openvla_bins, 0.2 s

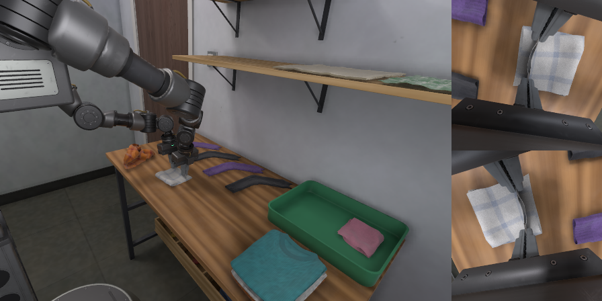R -188 102 1087, -13 82 55, 74 -29 60, 2. L -250 72 1149, 11 94 32, -74 29 -60, 2. Base. Camera 585, 5 -91 -41

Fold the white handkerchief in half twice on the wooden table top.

129 129 130 126 127 132 0 129 129 131 123 128 132 0 128 128 128
